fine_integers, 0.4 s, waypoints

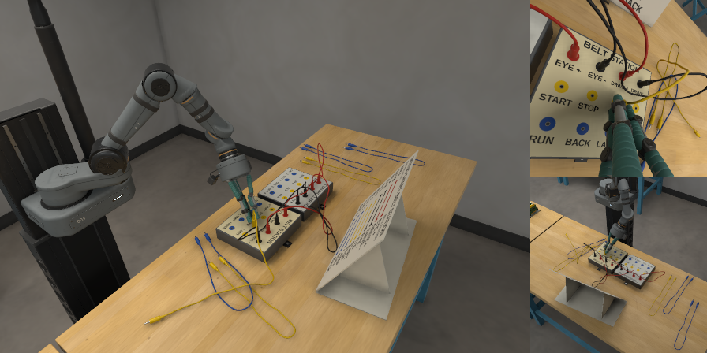R 536 328 73, 56 -22 -80, 73 -33 60, 14. Base. Camera 1137 -337 832, -52 64 -56, 80 60 -5
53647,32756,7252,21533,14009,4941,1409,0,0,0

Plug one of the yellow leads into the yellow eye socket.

53681,32743,7467,21575,14093,4823,0,-1,1,0
